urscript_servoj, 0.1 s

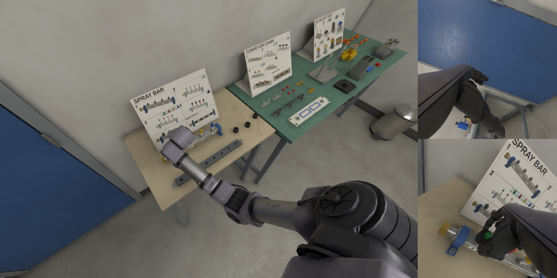R joints 22 0 84 -15 -72 23, 597 -311 939, -1 -1 -100, 92 -39 -1, 19, tips 16 23 125, 22 69 125, 5 44 65, -12 42 57, -28 39 52. L joints -10 24 110 154 41 -161, 502 376 929, 42 55 -72, -89 9 -45, 96, tips 15 12 123, 26 -105 124, 5 -106 125, -16 -106 122, -40 -102 103. Torso joints 554. Base. Head -53 56. Camera 203 -56 1655, 34 -44 -83, -80 -60 0
servoj([0.3783, -0.0011, 1.4604, -0.2554, -1.2517, 0.4032]) # right
rq_move(205) # right
set_thumb([0.016, 0.023, 0.125]) # right
set_index([0.022, 0.069, 0.125]) # right
set_middle([0.005, 0.044, 0.065]) # right
set_ring([-0.012, 0.042, 0.057]) # right
set_little([-0.028, 0.039, 0.052]) # right
servoj([-0.1718, 0.4216, 1.9189, 2.6920, 0.7173, -2.8059]) # left
rq_move(0) # left
set_thumb([0.015, 0.012, 0.123]) # left
set_index([0.026, -0.105, 0.124]) # left
set_middle([0.005, -0.106, 0.125]) # left
set_ring([-0.016, -0.106, 0.122]) # left
set_little([-0.040, -0.102, 0.103]) # left
set_torso([0.554])
set_base([0.000, 0.000, 0.0000])
set_head([-0.9225, 0.9787])

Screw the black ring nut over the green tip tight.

servoj([0.3764, 0.1237, 1.5181, 0.1758, -1.2540, -0.0921]) # right
rq_move(207) # right
set_thumb([0.015, 0.023, 0.125]) # right
set_middle([0.005, 0.043, 0.071]) # right
set_ring([-0.012, 0.040, 0.063]) # right
set_little([-0.027, 0.037, 0.057]) # right
servoj([-0.1716, 0.4200, 1.9189, 2.6892, 0.7172, -2.8059]) # left
set_base([0.000, 0.000, 0.0003])
